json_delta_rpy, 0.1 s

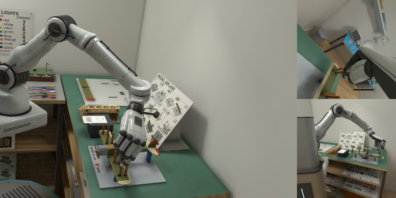R 140 -662 124, -41 12 -90, -51 -85 12, 0, tips 22 57 176, 24 78 178, 9 64 89, -14 61 79, -31 59 72. Base. Camera -599 -1291 793, 74 56 -38, 64 -75 16

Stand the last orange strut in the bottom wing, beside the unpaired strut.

{"arm": {"position": {"x": 0.0, "y": 0.0, "z": -1.0}}}
